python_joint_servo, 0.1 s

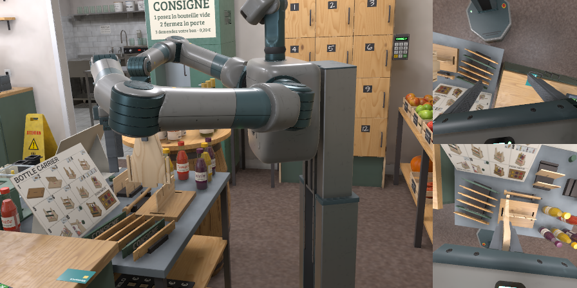R joints 115 52 -108 126 -77 83 91, 481 -257 322, 0 -1 -100, -35 -94 1, 10. L joints 98 32 -83 110 -79 99 -101, 544 119 359, 0 0 -100, 0 100 0, 128. Torso joints 749. Base. Camera 383 1298 724, -10 -96 -28, -99 12 -5
right.servo_j([2.012, 0.914, -1.891, 2.200, -1.341, 1.451, 1.587])
right.gripper.move(0.010)
left.servo_j([1.717, 0.559, -1.441, 1.920, -1.384, 1.722, -1.759])
left.gripper.move(0.128)
torso.move(0.749)
base.move(0.000, 0.000, 0.000)

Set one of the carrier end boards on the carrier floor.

right.servo_j([1.937, 0.854, -1.923, 2.259, -1.430, 1.367, 1.703])
right.gripper.move(0.000)
left.servo_j([1.717, 0.558, -1.441, 1.920, -1.384, 1.722, -1.758])
